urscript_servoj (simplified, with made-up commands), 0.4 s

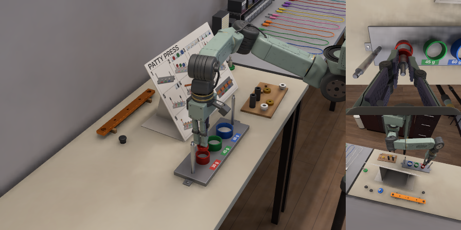R joints -7 111 -82 90 -69 98 -79, 524 432 969, 0 0 -100, -1 -100 0, 16. Torso joints 607. Base. Camera 51 1339 1756, 44 -70 -56, -86 -51 -4
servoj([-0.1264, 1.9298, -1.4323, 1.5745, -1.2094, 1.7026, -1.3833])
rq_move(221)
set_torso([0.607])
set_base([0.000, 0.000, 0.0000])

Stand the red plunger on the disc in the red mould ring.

servoj([-0.1211, 1.9144, -1.4410, 1.5852, -1.2182, 1.6891, -1.3913])
rq_move(232)
set_base([0.000, 0.000, 0.0001])
